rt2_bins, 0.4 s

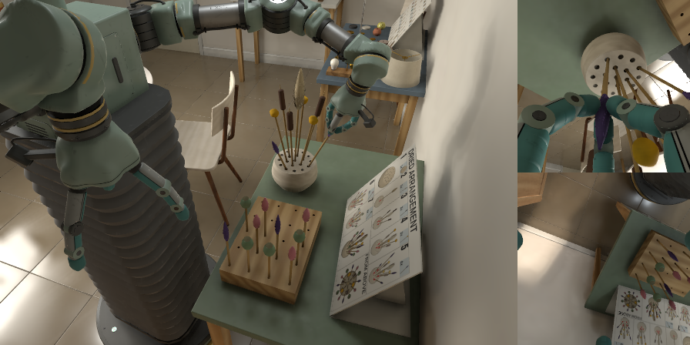R 431 -282 498, 0 0 -100, 0 100 0, 142, tips 0 -82 147, 71 41 147, -71 41 147. L 554 359 278, -32 8 -94, -9 -99 -5, 8, tips 0 11 146, 11 -6 146, -10 -6 146. Base. Camera 761 -485 862, -36 66 -66, 89 45 -4

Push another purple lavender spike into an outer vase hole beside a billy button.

0 128 128 128 128 128 128 0 128 128 128 128 128 128 128 128 128 121 128 102 128 128 128 255 128 128 128 128 128 128 128 128 128 128 128 128
